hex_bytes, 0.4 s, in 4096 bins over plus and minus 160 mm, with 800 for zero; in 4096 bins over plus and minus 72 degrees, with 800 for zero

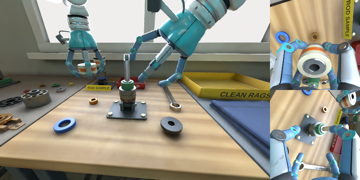R 34 54 244, -56 77 31, 35 -12 93, 84, tips 0 -49 123, 48 0 123, 0 48 123, -48 0 123. L -164 86 339, 0 100 -1, -47 1 89, 48, tips 0 29 122, 31 0 122, 0 -32 123, -31 0 122. Base. Camera 210, 0 41 91, 100 0 0

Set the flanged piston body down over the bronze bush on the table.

8507BD93A81685A8C255F80080080080080080080080080080080080080A8139C4800800800BC9800800800800800800800800800800800800800800800
